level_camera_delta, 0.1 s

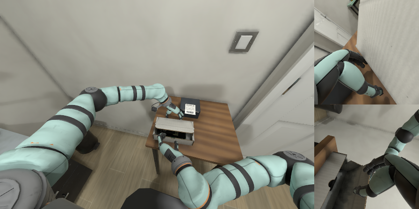R 36 423 206, 24 51 83, -89 -23 40, 41, tips 13 13 105, 18 65 106, 3 68 105. L 79 513 387, 0 100 0, -96 0 28, 63, tips 14 -1 104, 18 -78 105, 3 -77 105. Base. Camera 1353, -3 71 70, 100 4 0

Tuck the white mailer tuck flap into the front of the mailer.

R511473510490516519500t500500500i500501500m500500500 L500500500500500500501t499500499i500500500m500500500 B500500500
